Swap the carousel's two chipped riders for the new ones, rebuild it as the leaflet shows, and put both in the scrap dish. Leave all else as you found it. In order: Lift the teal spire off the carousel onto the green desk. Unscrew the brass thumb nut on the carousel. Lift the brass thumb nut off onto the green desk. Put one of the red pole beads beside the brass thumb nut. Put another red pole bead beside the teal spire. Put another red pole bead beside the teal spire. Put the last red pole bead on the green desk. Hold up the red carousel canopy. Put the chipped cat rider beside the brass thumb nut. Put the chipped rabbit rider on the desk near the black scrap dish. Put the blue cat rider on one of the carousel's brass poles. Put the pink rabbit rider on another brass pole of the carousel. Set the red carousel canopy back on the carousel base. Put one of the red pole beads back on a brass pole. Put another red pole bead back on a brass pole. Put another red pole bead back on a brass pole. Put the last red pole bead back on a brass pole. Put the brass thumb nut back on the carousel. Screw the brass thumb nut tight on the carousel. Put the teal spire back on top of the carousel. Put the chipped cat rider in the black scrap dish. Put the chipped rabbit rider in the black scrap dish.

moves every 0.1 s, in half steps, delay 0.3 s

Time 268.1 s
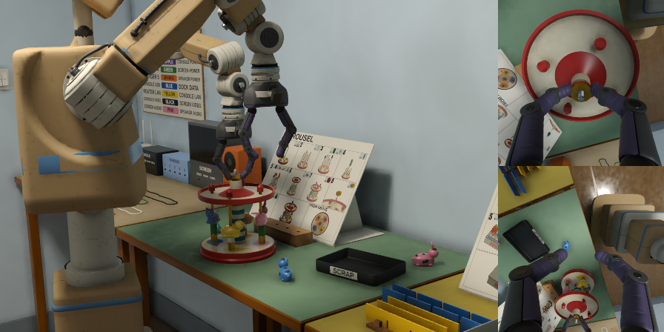C511 R506559615500600500403500478037t500473645i500527646e487472563 L487589705500600500400500494021t500519645i500482646e447499735

L503496501500614500500t500471485
L503496501500612500500
L504496500499612498500e501484491
L506496498501610497500
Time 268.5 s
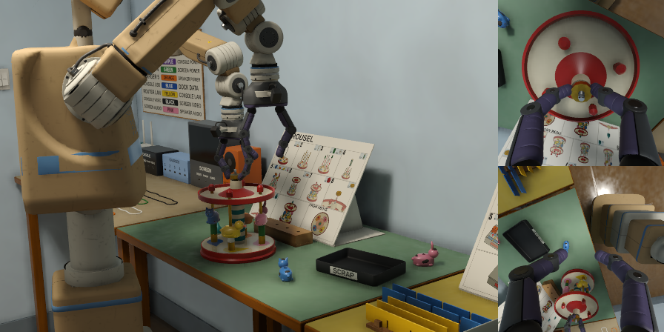C511 R506559615500600500403500478037t500473645i500527646e487472563 L486589705500600500421500562021t500519645i500482646e447497734

L505496496501604497500e504496494
L507494495499596498500
L507496495499580498500
L506496493499566498500
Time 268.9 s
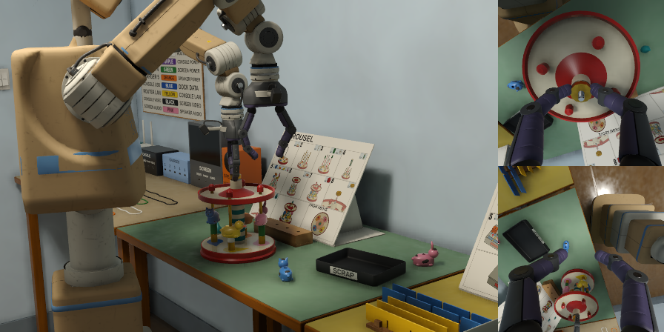C511 R506559615500600500403500478037t500473645i500527646e487472564 L486589706499600500493500600021t500519645i500482646e447494733

L505494491499558498500
L505496491499548498500e504504498
L503496492499544498500e503512503
L503496492499544498500
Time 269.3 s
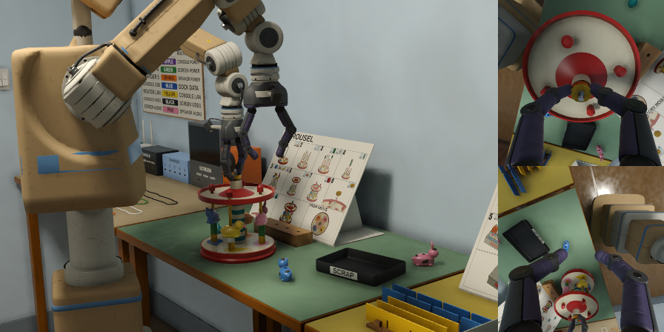C511 R506559615500600500403500478037t500473645i500527646e487472563 L486589706499600500556501583021t500519645i500482646e447493732

L504496490499544498500
L504494490499542498500
L502496490499542498500
L502496490499544498500
